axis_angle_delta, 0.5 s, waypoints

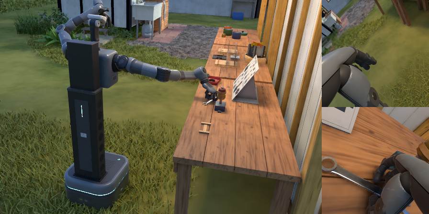R 272 -807 854, -1 -1 -100, -47 -88 1, 15, tips 18 25 107, 26 68 109, 6 43 75, -13 40 67. L 577 184 1253, 0 0 -100, -100 -1 0, 96, tips 17 13 122, 29 -106 123, 6 -107 125, -18 -107 121. Base. Camera -1837 -1077 1719, 87 27 -41, 31 -95 4

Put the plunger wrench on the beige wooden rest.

right position: 0.0 0.0 -0.6; thumb: 0.0 -0.1 0.0; index: 0.0 0.0 0.0; middle: 0.0 0.0 0.1; ring: 0.0 0.0 0.0
left position: 0.0 0.0 0.0
base: 0.0 0.0 0.0
